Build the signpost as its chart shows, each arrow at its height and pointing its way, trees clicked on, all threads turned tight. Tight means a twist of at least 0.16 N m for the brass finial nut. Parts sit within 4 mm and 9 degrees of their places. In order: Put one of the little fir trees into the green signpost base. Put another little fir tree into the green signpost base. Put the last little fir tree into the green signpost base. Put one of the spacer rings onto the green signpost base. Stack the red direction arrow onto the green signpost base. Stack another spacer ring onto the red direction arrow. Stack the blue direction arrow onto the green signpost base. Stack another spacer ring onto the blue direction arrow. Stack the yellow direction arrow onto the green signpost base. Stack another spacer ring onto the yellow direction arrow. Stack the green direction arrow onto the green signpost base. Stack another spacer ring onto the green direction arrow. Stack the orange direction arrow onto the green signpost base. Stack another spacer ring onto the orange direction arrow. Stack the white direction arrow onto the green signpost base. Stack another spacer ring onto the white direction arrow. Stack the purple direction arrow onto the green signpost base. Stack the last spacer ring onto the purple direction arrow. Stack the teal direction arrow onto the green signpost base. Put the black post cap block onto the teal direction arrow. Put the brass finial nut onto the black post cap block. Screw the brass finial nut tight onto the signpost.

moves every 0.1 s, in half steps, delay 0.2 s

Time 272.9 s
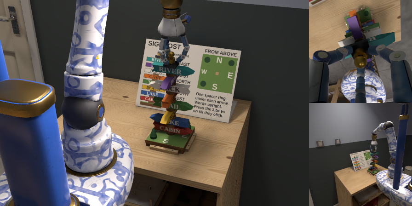C531 R512642564499600500544500410035t500474647i522513646m478513647e464560502

R500498500502392501500
R500498500500390500500
R500500500500390500500
R500500500500392500500
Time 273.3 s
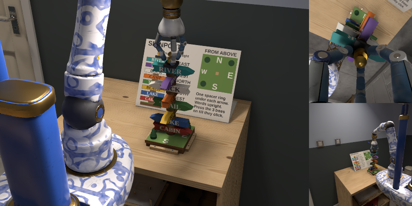C531 R512642564499600500596501471035t500474647i522513646m478513647e465560500

R500500500500392500500
R500500500500392500500
R502500501500390500500
R500498500500392500500
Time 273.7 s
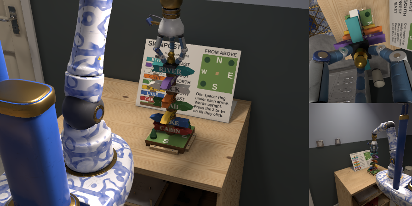C531 R512642564499600500586501551035t500474647i522513646m478513647e466560499

R500500500500390500500
R500500500500394500500
R500500500500392500500
R500500500500392500500
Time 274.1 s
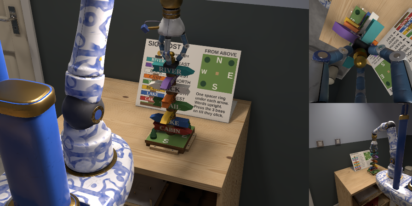C531 R512642564499600500520500598035t500474647i522513646m478513647e467559498

R500500500500392500500
R500500500500392500500
R500498500500392500500
R500498500500392500500
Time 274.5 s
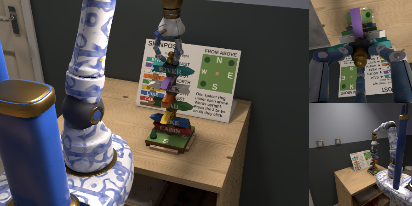C531 R512642564499600500442499581035t500474647i522513646m478513647e469560498

R500500500500400500500
R500500500500412500500
R500500500501438498500t500506500i497498501m505497500
R501500498501472498500
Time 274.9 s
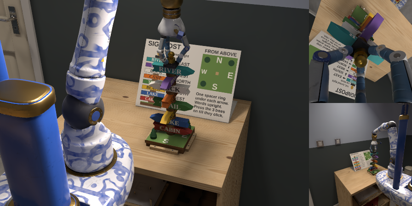C531 R512642564498600500401498516035t500474647i522513646m478513647e470560497

Rt500506500i496498500m505497500
Rt500502499m501499499
Rt500504498i494496497m506496497
Rt500508496i489493495m511493494
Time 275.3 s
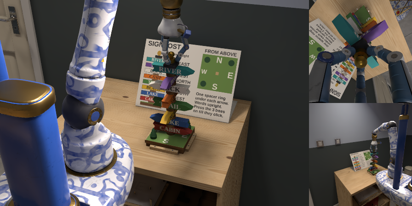C531 R512642564499600500400499496026t500480647i519511647m482511647e470560496

Rt500509496i489493494m512493494
R500498500t500510496i488493494m513492494
hold
R500500500
R500500500500518500500
R500500500500548500500
R500500500500576500500
R500500500499596502500i487493493m512491493
